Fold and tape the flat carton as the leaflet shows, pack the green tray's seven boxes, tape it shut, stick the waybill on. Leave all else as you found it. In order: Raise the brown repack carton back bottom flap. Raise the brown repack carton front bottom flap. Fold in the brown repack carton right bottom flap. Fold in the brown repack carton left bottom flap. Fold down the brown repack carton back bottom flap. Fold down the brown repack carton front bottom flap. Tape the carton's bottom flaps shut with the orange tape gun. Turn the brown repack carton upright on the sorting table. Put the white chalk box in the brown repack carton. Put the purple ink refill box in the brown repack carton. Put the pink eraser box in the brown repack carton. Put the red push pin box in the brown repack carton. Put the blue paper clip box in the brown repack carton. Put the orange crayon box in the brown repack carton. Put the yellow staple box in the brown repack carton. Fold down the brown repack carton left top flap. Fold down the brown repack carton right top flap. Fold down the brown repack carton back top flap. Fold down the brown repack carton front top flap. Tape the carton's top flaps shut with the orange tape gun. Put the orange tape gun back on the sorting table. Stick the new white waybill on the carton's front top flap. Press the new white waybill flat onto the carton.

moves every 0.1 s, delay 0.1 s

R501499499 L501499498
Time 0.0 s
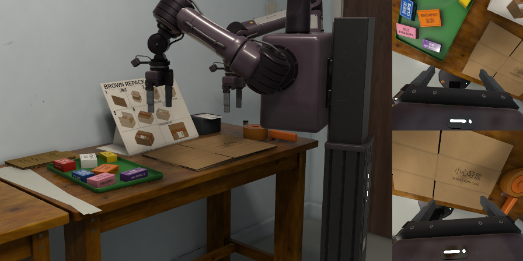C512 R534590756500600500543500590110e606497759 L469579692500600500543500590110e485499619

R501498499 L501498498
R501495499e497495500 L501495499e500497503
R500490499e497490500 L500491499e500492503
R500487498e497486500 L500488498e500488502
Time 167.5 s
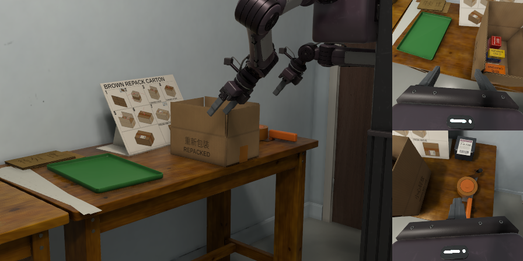C512 R579580785449579535550494586000e686541722 L517582687443575533558509581085e538500590

R501509500e499517500 L501510500e500513498
hold
hold
hold
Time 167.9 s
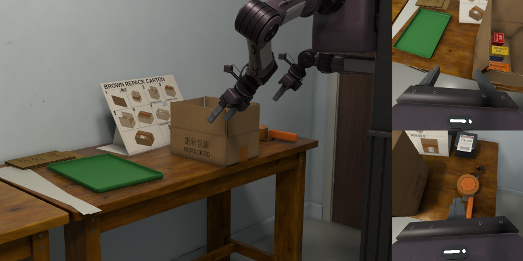C512 R578585785449579535550494586000e686548722 L517587687443575533558509581085e538506589

hold
hold
R497498498 L494494499500500501525
R491495494 L484487499500501503500
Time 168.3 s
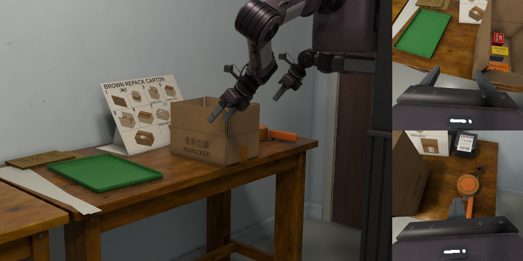C512 R578585785449579535550494586000e686548722 L516587687443575533558509581085e538505589

R484492488500499501500 L472478500501502505500
R479490483500498502500 L461471502503503506500
R476489478500497501500 L456466505504505507500
R477489474499496501500 L455464511505508508500
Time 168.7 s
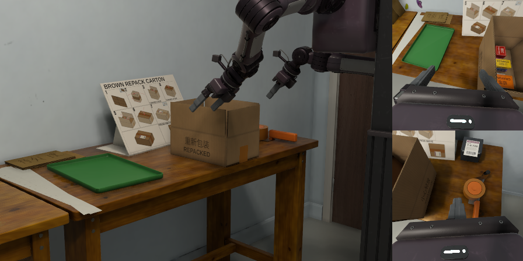C512 R570581779447578534548495587000e685550732 L502576687438569537560511579110e538498587

R479490471499495501500 L456464519507510508500
R481490469498495501500 L460465527509512507500
R483491468498494500500 L466467537510516506500
R484493465498493500500 L472471544509519504500
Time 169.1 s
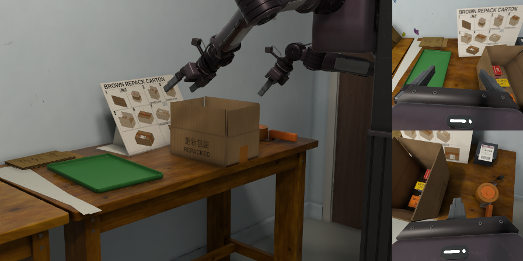C512 R560577766444578528542497591000e678552751 L482561698439557555572510569110e538494586

R487495464498492500500 L479477551506521502500
R489495463498492500500 L487484556503522500500e476523531
R490495462498491500500 L496493559499524498500
R491496462498490500500 L502501559494525497500
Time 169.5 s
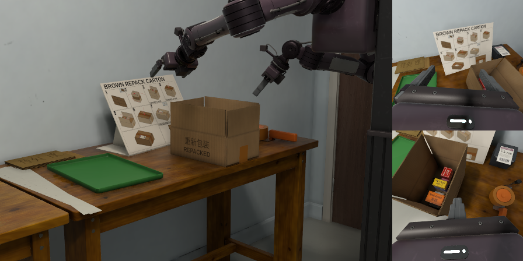C512 R554575750441578520531499595000e667552765 L474552721460551576590507542110e530502596

R493498461498490500500 L509511555488525497500
R493499460499489500500 L514520550482526499500
R494500460499488500500 L518528540478525502500
R495502461499488500500 L519532530475523504500e482484574
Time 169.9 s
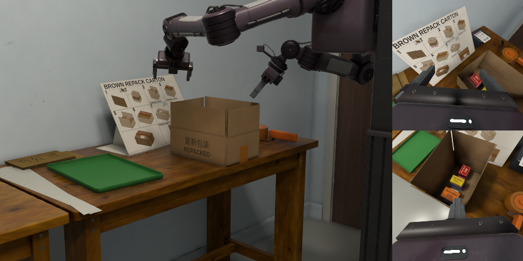C512 R549574733439579509515500599000e658554766 L478559745493568573600508502110e517508623

R497505461500488500500 L518534519473521508500
R496507462500489501500 L516534511473520512500
R495511464500491501500 L515535504473519515500
R493515467500492500500 L512533499475518517500
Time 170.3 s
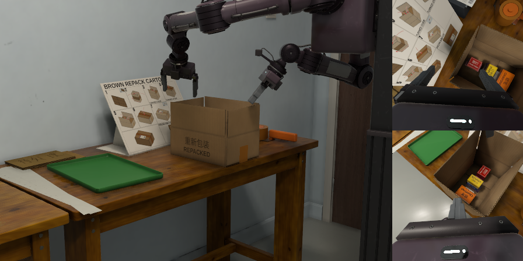C512 R547578717439579498498500600000e654557759 L485575752500591541592515465110e513502653

R490517473 L509530496477517518500
R490519479500500501500 L507526494479515518500
R492516487500502501500 L505518495485511514500
R495511493500502500500 L503512496491508510500
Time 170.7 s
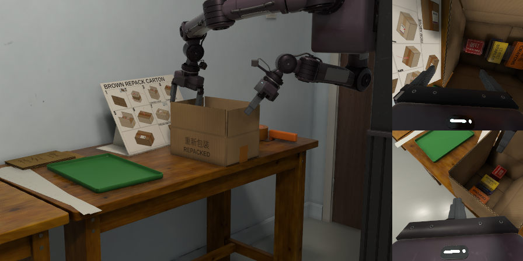C512 R542586706439579496493500600000e651559752 L488588751481598511575521437110e518499673

R498505497 L502506497495504505500
hold
hold
hold
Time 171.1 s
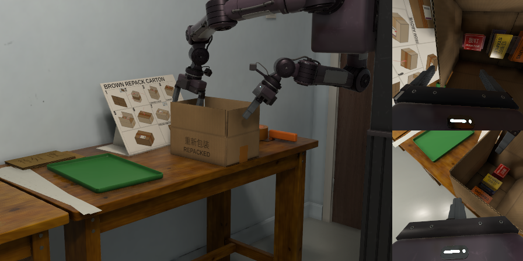C512 R541588705439579497495500600000e649559751 L488590750475597506570522432110e520500677

hold
hold
L502500498
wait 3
R497500502500501500500 L503499497
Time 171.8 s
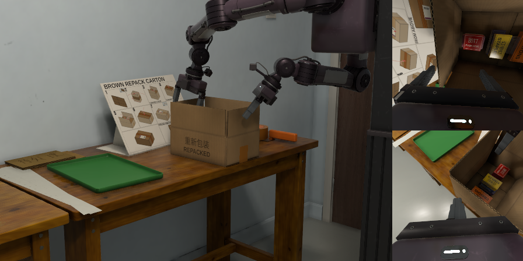C512 R541588705439579497495500600000e649559750 L489591750476597506570522432110e520500677

R493500506500501501500 L507498494
R487500511500501502500 L511498491
R483500516500502502500 L514499489500500499500
R481502518500502502500 L515500487499500499500
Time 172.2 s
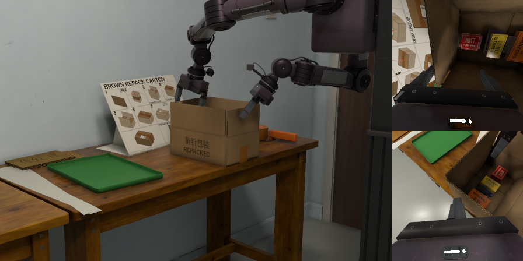C512 R537589708438578498496500600000e649559749 L491590748476597506570522432110e518500674

R479506519500503502500 L515500486499500499500
R480511519500504503500 L515501487498500499500
R483516517500504503500 L516503487498500498500
R488521513500504504500 L518507486498500497500e499502495
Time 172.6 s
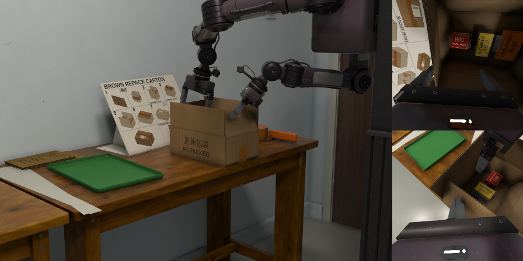C512 R528592716435576500500500600000e648560744 L497591742477597505571520432110e517501669

R493524509501504504500 L519511485498500497500e499503495
R499524503501505504500 L518516485497500497500
R503521499500505504500 L517521486497500497500
R505516496500504503500 L514524488497500497500
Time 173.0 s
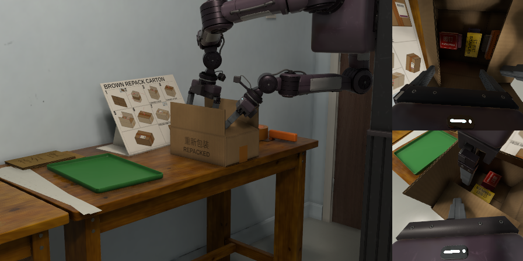C512 R524601720431572505506500600000e648560742 L503595737480598502572516432110e516502666

R506510495500504502500 L512525491497500497500
R506505497500503502500 L508521494
R504503498501502501500 L505514496498500498500
L502507498
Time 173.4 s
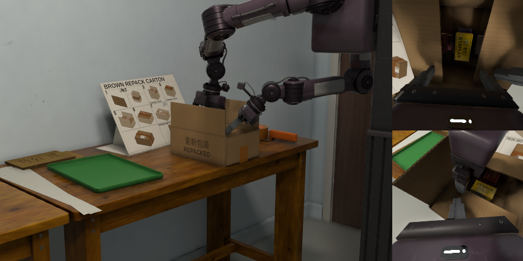C512 R525604719427568508512501599000e650560741 L508605733483599499572512432110e517507666

hold
R501501500500500500500
hold
hold
R508495498503499500500
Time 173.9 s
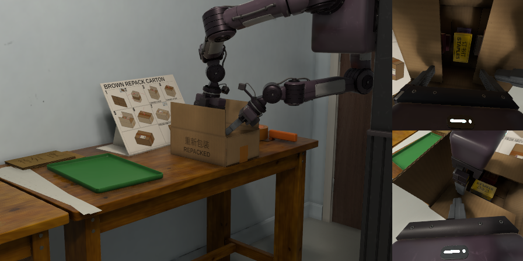C512 R525605719427568510513500599000e650560740 L508606733484599498573511432110e518508667

R515486497507497501500
R521473500508495503500
R526464506508492504500
R525460517503489506500
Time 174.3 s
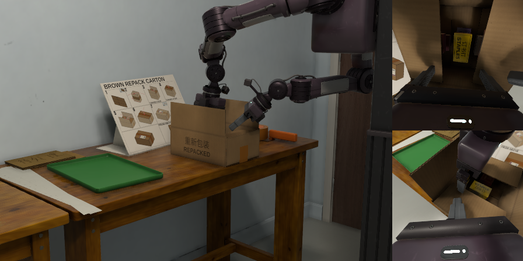C512 R531599719425566512509492599000e654560744 L508606733484599498573510432110e518508667

R520459527498486507500
R515462533495485506500e529473562
R512468533494485504500e513463574
R508474536495484501500e503458569
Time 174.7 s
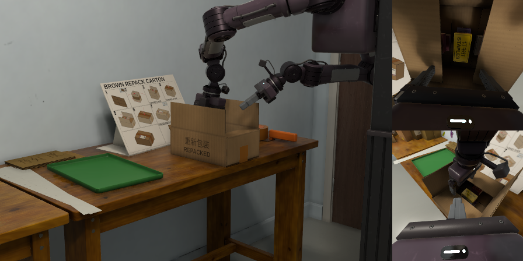C512 R540581729419558497490492599000e668552764 L508606733484599498573511432110e518508667

R506481541496484497500e496461554
R502490547498486493500
R494502551501490489500
R486513549503495487500
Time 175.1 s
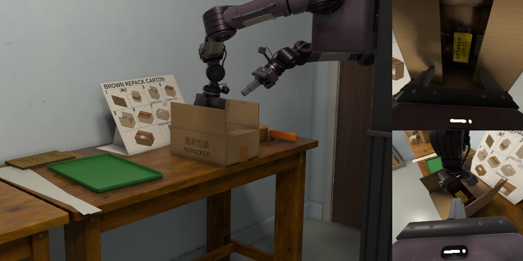C512 R542573747424560476468498595000e668536789 L508606733484599498573510432110e518508667

R479521543503500488500
R476523529503502489500
R476518512503502492500
R477512496502501496500
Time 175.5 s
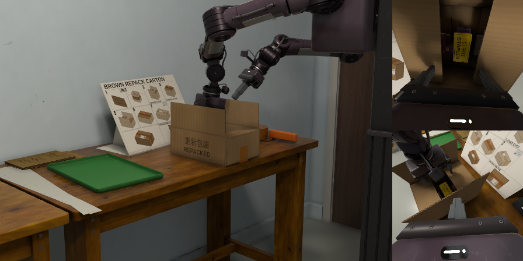C512 R534582766437573476465501594000e653535793 L508606733484599498573510432110e518508667

R479506485501501498500
R481504479
R481507477
R482512478 L502502499
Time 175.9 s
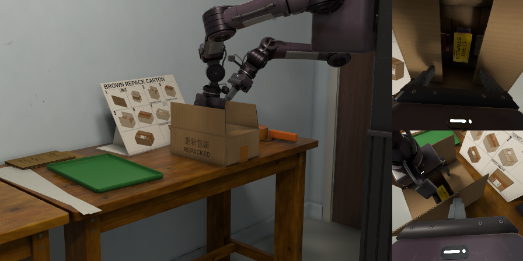C512 R525586762440577478467500594000e641539790 L508606733484599498573510432110e518508667

R484517481
R488522485
R493527491
R498529497
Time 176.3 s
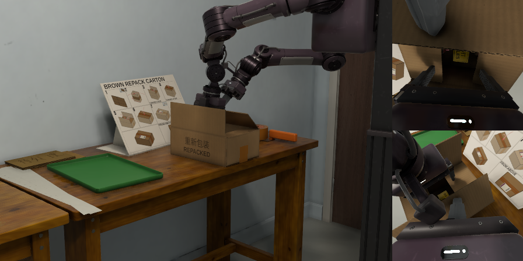C512 R518592754439576478466500594000e635542785 L508606733484599498573510432110e518508667

R503527502
R505522503
R505515503
R504509502
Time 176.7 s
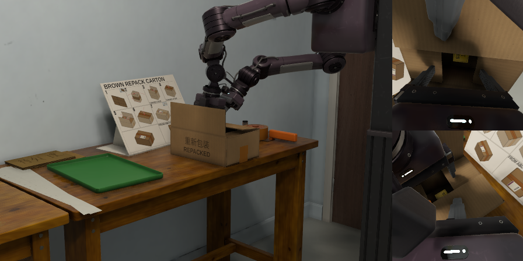C512 R516602753439576478466501594000e635544782 L508606733484599498573510432110e518508667

hold
hold
L502492500504498499460
L503481501509495498460
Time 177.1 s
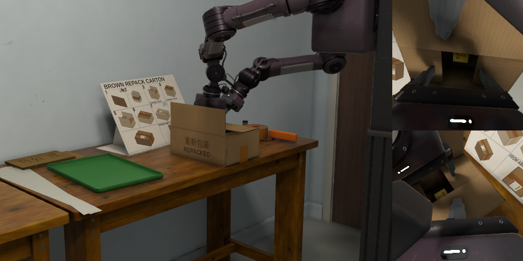C512 R516602753438576478466501594000e635544782 L508606733484599498573510432110e518508667

L503465501515490498460
L501453500519484497460
L499449495520478497470
L498452489520473496500
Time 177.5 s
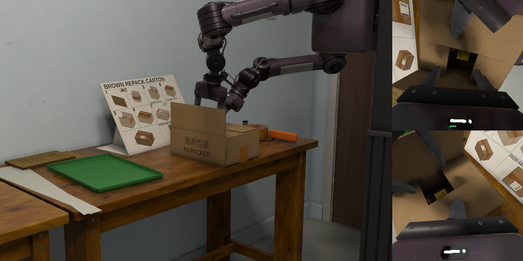C512 R516602753438575477466501594000e635544782 L509592733486598516582520447076e513504650

L497461483519470496500e503493448
L496472480518469496500e507495451
L498484478518469495500e512500453
L500494477518469495500e516503456
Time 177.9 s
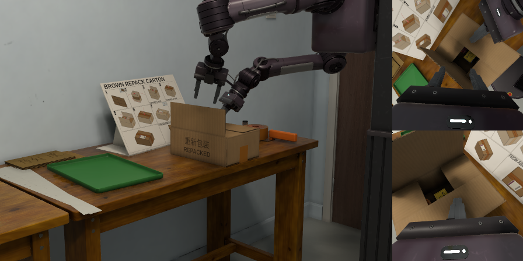C512 R516602753438576478466500594000e635544782 L507575726479591537597524495060e514501627

L505505478516469495500e516505464
L510514481513469495500
L515521486509469493500
L520525491506471492500
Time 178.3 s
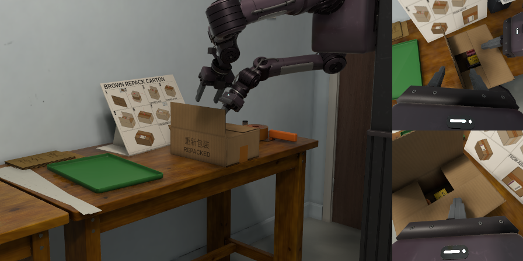C512 R516602753438576478466500594000e635544782 L509576716466583545588512545060e520504611

L523522501503479493500
L525515510500487495500
L523509517499493498500
L521506521
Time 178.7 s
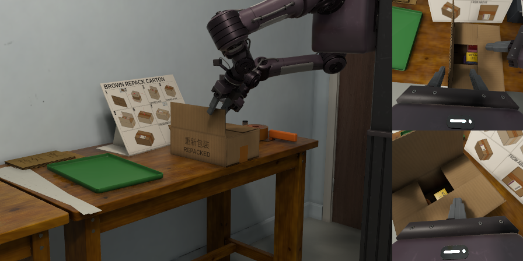C512 R516602753438576478466500594000e635544782 L518586716461585537569500572060e521512617

L521510521e498514528
L521515521e500513526
L518521518e501512519
L515525514e502510514
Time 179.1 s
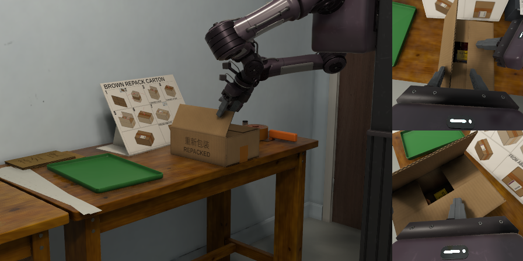C512 R516602753439576478466500594000e635544782 L526590724459584535567501574061e520519630

L510527508e501505509
L506526504
L503521501
L501516499
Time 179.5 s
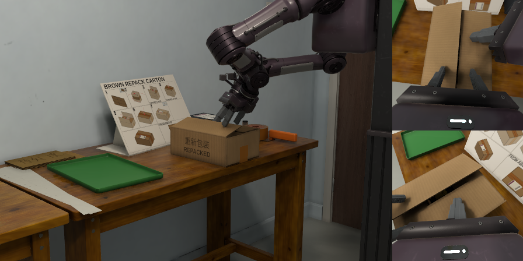C512 R516602753438575478466501594000e635544782 L530601729460584536567501574060e521522635

L500511498
L500509498
hold
hold
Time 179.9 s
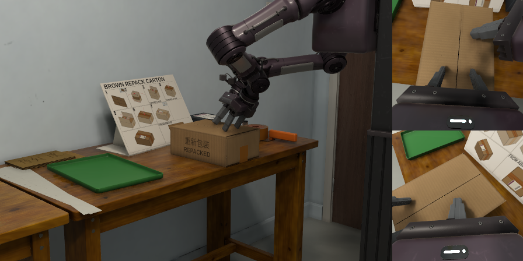C512 R517602753438575478467500594000e634544782 L531603729460584537567500574060e521522635

R504502503501500498540
R505497503501500498540
R507489505502498499540
R510482507504494500540
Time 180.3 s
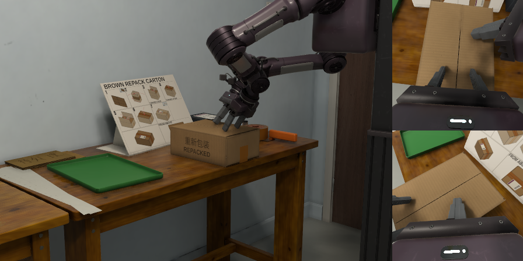C512 R517602753439577478466500594002e635544782 L531603729460584536567500574060e521522635

R519485513507487499534
R529491519511480498500
R536496524514475497500
R540500527516472497500
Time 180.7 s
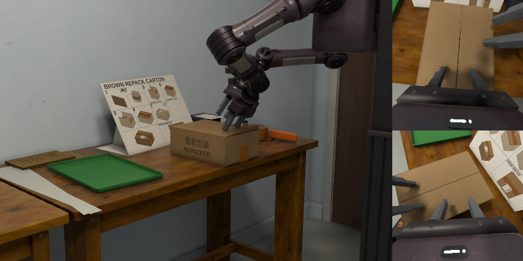C512 R526596759445580476449491586050e638539789 L531603729460584536567500574060e521522635

R542503529517471497500
R541505529517471497500
R539506528517471498500
R538508527517471498500
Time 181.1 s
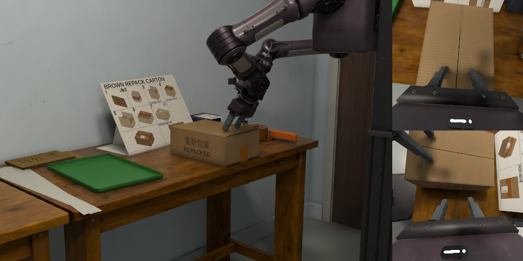C512 R544597771459588477418475552050e645529798 L531603729460584536567500574060e521522635

R536509527518471498500
R534510526518472498500
R532512526518472497500
R531513525518472497500
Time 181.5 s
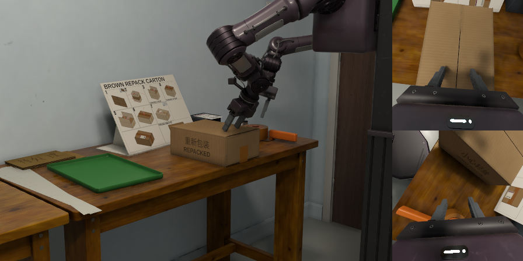C512 R560601783470594486405470504050e653522803 L531603729460584536567500574060e521522635

R530514525518472496500
R529515524518473495500
R526515523518474495500
R523514521517477495500
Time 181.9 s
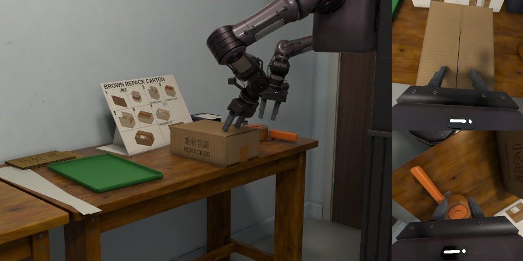C512 R575608796480598505414484451050e660516805 L531603729460584536567500574060e521522635

R517510515513484495500
R510507509508490496500
R504503504504495498500
R502501501
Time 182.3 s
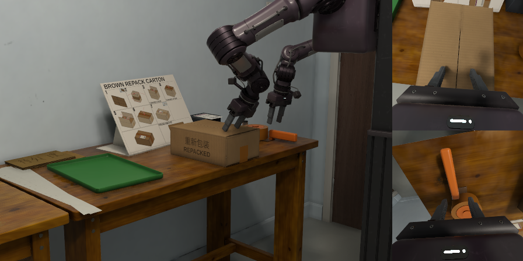C512 R581612801484597516426499432050e661515805 L531603729460584536567500574060e521522635

hold
hold
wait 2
R499500500
R498500499
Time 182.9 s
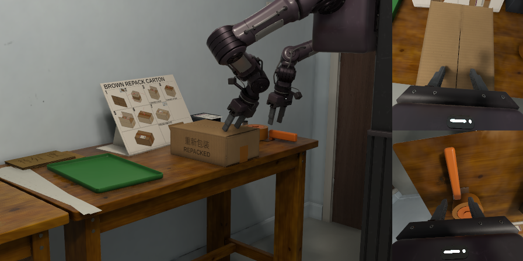C512 R582613802484597517427500432050e661515805 L531603729460584536567500574060e521522635

hold
hold
hold
R501504501500498500500
R501510502500497500500
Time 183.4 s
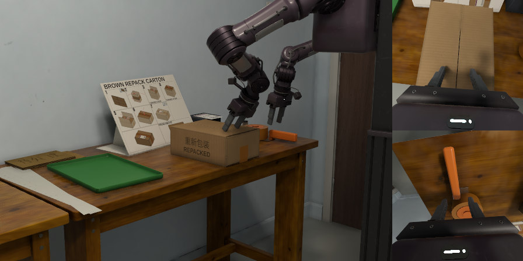C512 R581613802484597517427500432050e661515805 L531603729460584536567500574060e521522635

R501516502500497500500
R501519502500496501500
R501520501
R501519500
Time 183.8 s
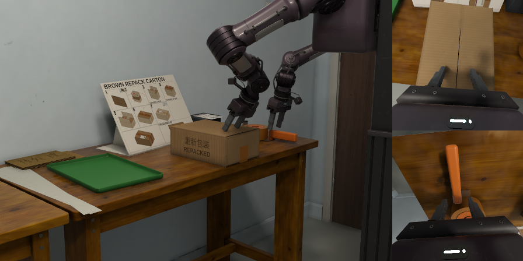C512 R581619803483597516431500428050e660517804 L531603729460584536567500574060e521522635

R500518499
R500517499
R500513500e493504499
R500509500
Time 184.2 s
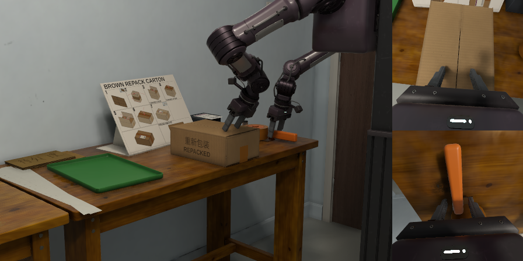C512 R582628803482597516431499427050e659521803 L531603729460584536567500574060e521522635

R500504500
hold
hold
hold
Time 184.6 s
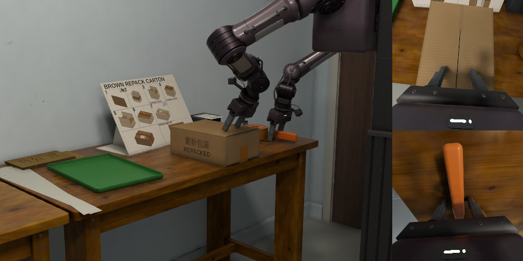C512 R582630803482597516431499428050e658521803 L531603729460584536567500574060e521522635

R500500499500500500460
R500500499500500500460
R500500500501500500460
R500500500501500500460
R500499499500500500471
hold
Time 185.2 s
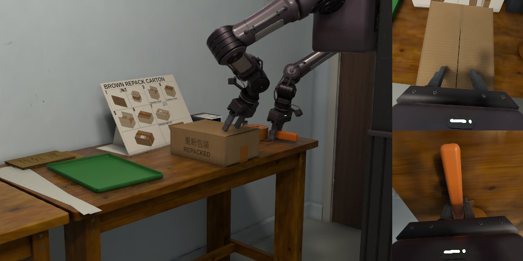C512 R582630803482597517431500428022e658521803 L531603729460584536567500574060e521522635

R500498499
R500495500
R498488499499500500500
R495481498498501502500
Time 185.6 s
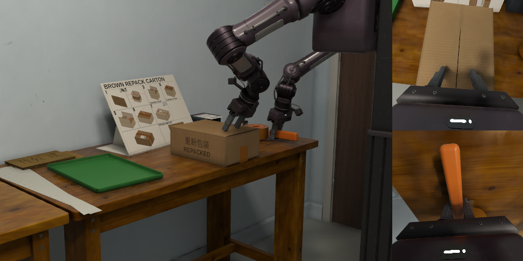C512 R582629803483597516431500427022e658521803 L531603729460584536567500574060e521522635

R491474494494504505500
R486468489489507508500
R481465485485510511500
R477464482481511513500
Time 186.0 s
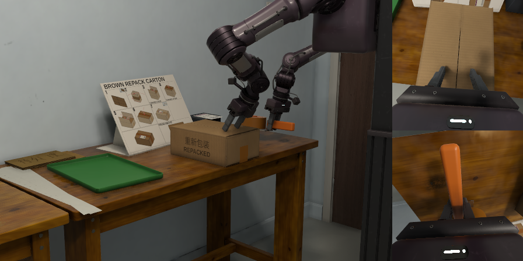C512 R577617799476597505426485434022e660517804 L531603729460584536567500574060e521522635

R473463482479512514500
R472463483480513514500
R472464483480513513500
R470464483479513513500
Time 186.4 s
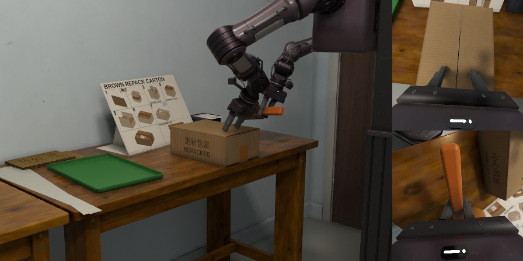C512 R566602792456588482422453459022e665513805 L531603729460584536567500574060e521522635

R469465484479514513500
R467465484479513512500
R465465485479512511500
R462465485479513511500
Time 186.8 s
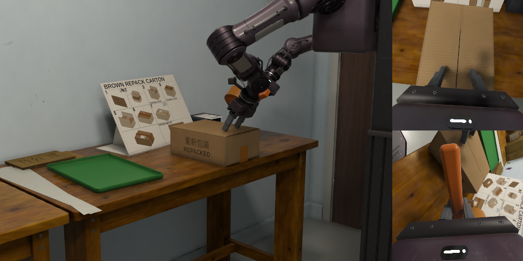C512 R551587785437570466427431495022e667513805 L531603729460584536567500574060e521522635

R460467485479512510500
R457467485478510508500
R455469486479508506500
R453472485480505505500
